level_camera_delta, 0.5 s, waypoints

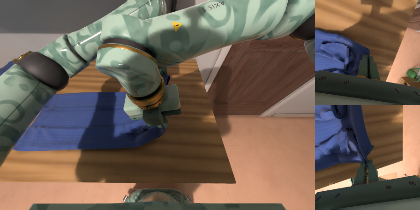R 14 289 146, 24 97 1, 97 -24 1, 7. L 25 291 366, 23 97 9, 97 -23 -1, 3. Base. Head 0 54. Camera 1210, 0 81 58, 100 0 0

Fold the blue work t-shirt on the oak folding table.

R500500500500500500501 L500500500500500500497 B499546501 E500499
